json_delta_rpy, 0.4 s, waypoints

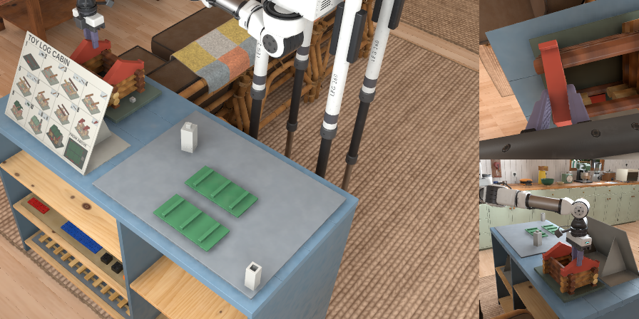R 482 -630 148, 1 1 -100, 0 100 1, 25. Base. Camera 1571 875 1360, -57 -43 -70, -64 77 5

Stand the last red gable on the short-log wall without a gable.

{"arm": {"position": {"x": 0.1, "y": 0.0, "z": -5.5}, "rotation": {"roll": -0.1, "pitch": 0.1, "yaw": 0.0}, "grip": 0.00}, "base": {"forward": -0.1, "left": -0.1, "turn_left": 0.0}}
